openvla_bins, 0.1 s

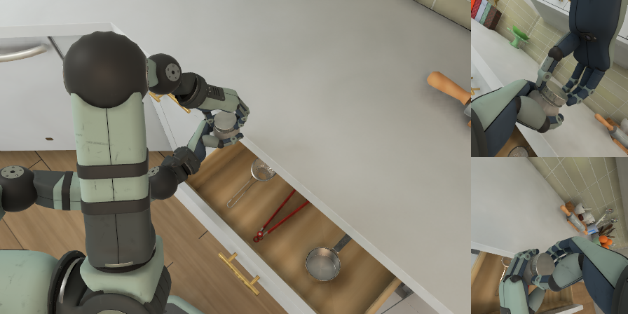R -20 -79 877, 9 54 83, 98 -21 3, 41, tips 13 11 105, 18 64 105, 3 64 106, -10 57 102. L 4 -62 904, 99 -15 5, 16 85 -50, 30, tips 12 -20 103, 18 -64 104, 3 -61 105, -10 -60 102. Camera 1758, -8 -49 -87

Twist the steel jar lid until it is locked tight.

128 130 127 130 133 136 82 127 129 127 129 127 128 128 128 128 128 128 128 128 128 128 128 128 128 46 128 128 128 128 128 128 128 128 128 128 128 128
